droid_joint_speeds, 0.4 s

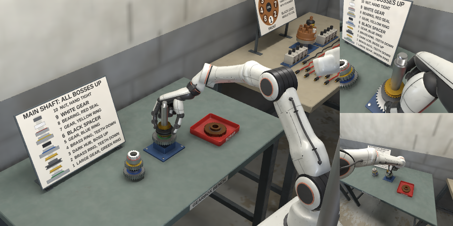R joints 11 37 79 34 60 -68, 761 46 114, -15 40 -90, 94 35 0, 42, tips 22 23 177, 21 108 178, 9 64 89, -14 61 79, -31 60 72. Torso joints 523. Base. Camera -439 1083 1202, 63 -56 -54, -66 -75 1

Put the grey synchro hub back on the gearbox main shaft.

[0.00, 0.02, 0.00, 0.01, 0.00, -0.02, 0.80, -0.005, -0.039, 0.009, -0.006, 0.040, 0.012, 0.000, 0.000, 0.000, 0.000, 0.000, 0.000, 0.000, 0.000, 0.000, 0.000, 0.000, 0.000, 0.000]
